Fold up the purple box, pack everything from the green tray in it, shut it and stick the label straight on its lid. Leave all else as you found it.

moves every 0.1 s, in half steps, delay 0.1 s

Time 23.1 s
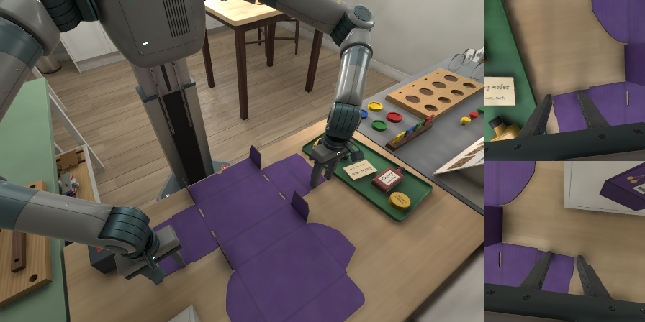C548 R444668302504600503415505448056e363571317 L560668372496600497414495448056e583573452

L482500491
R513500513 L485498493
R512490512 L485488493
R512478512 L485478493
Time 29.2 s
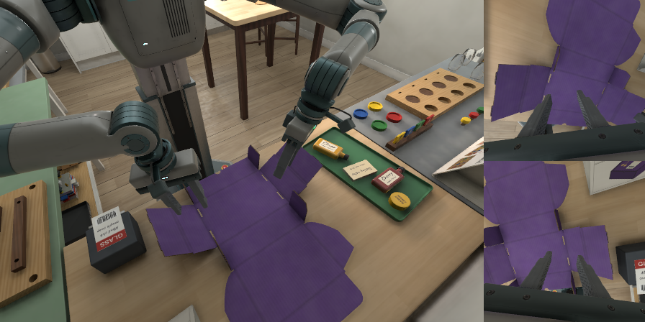C548 R463629329512599504401513488055e371555311 L521630356472595491455478413056e581562437

R454536600503598511500 L397544492519402537500
R455536599503598511500 L397544492519402537500
R455536599503596511500 L397548489521400538500
R456536597503596511500 L398554488519404537500
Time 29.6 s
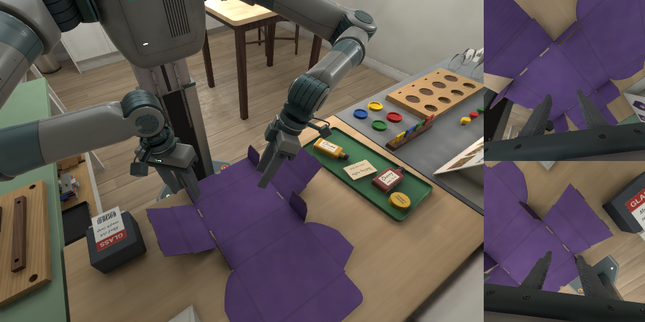C548 R456635343508600500408507539055e372562312 L505638354460590483508485401056e578572437

R455536599504596512500e527560517 L407576484516422531500
R456534593503592511500 L421592483513444522500
R468526569502568508500 L445578486506466513500
R480516541501542505500
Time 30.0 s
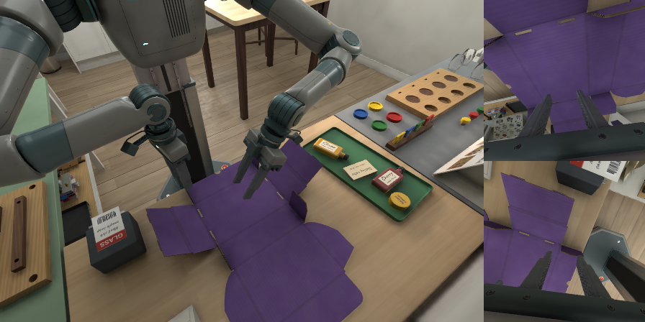C548 R450640358502600499437502578055e375571315 L492649352455586474548499412056e573585438

R491506518
hold
hold
hold
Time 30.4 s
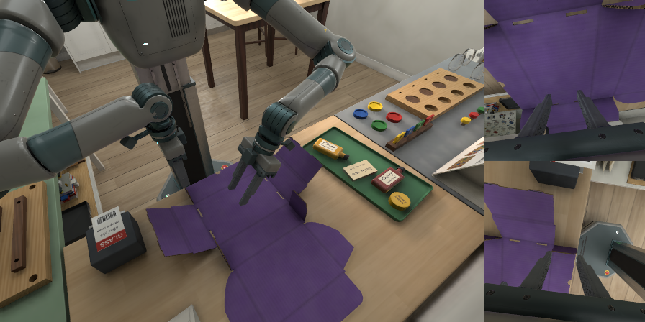C548 R448642361500600500447500585055e377575316 L489653351455585472552500415056e570590438

R493498503500498500533 L491528499
R489500503 L483556497
R489508503 L480572498
R492522502 L487568499
R497550501 L493554500
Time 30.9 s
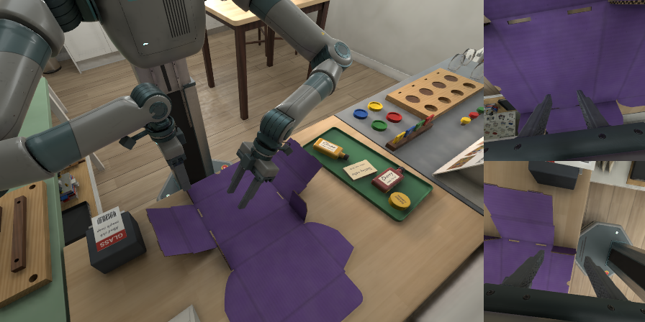C548 R447642361500600500447500585088e376575316 L488660350455585473552500415056e567593438

R500576500 L499544502500498500500
R500584500 L499534502
R501578498 L499528502
R503558495
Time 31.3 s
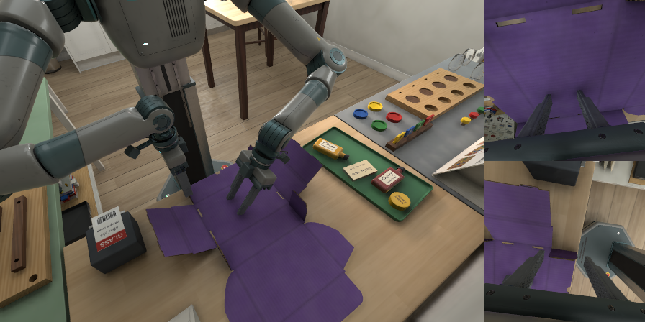C548 R447651361500600500447500585088e374580318 L487667350455585472552500415056e565597438

R506538490
R507520488
R509506485
R509490485
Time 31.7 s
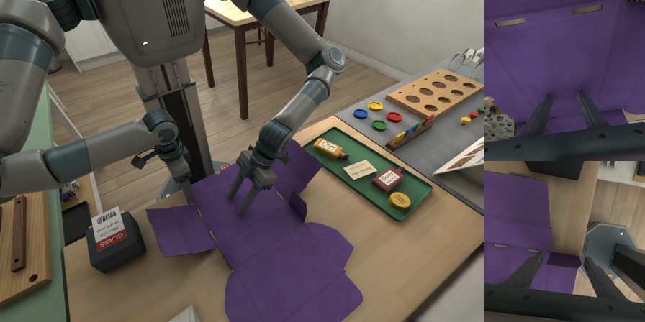C548 R447659360500600500447500585088e374583320 L487667350454584472552500415056e565597439

R510476483
R514464476
R519458469
R525456462
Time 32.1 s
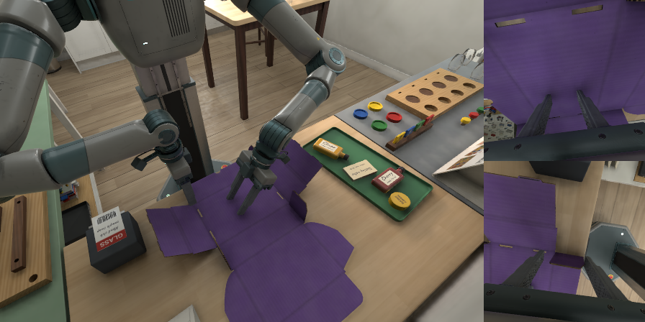C548 R449657358500600500447500585088e374582319 L487667350454584472552500415056e565597439

R531458453
R536462447e519462484
R540468442
R543478440
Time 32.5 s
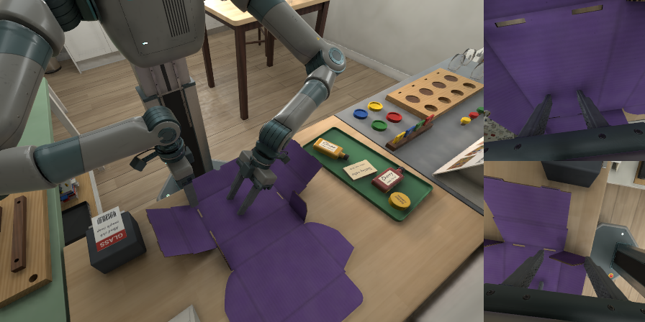C548 R452651352499600501447499584089e376577317 L487667350454584471553500415056e565597438

R544488438
R543500440
R540508442
R535516446
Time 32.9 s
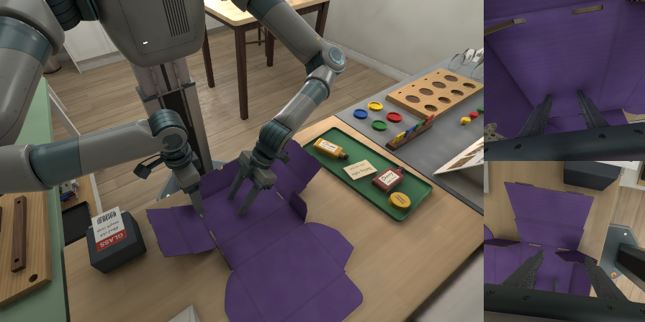C548 R459648344499600501447499584089e380573315 L487667350454584471553500415056e565597438

R530522455
R520520467
hold
hold
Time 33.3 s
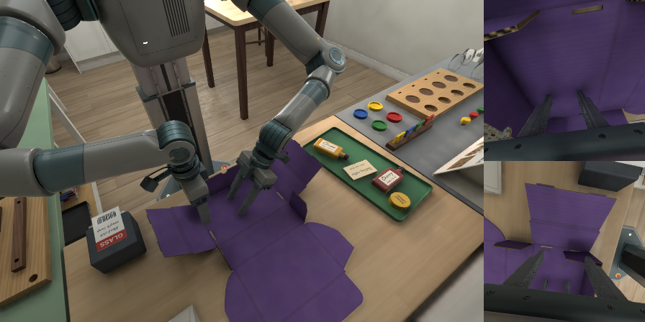C548 R463650337499600501447499585088e382573315 L487667350454584471553500415056e565597438

hold
hold
L504486512
R498508499 L508444521e526468507
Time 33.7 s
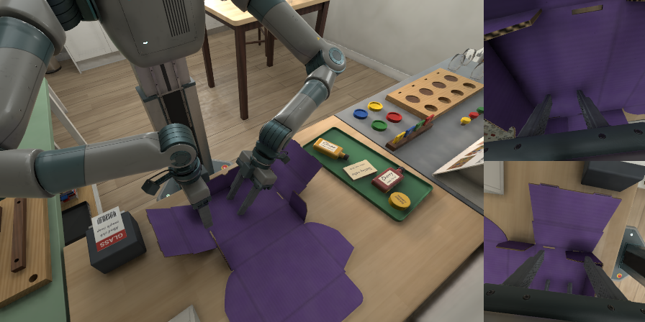C548 R464650336500600501447499585088e383573315 L487667350454584471553500415056e565597439

L511404532
L509370540
L499372556
L487392569
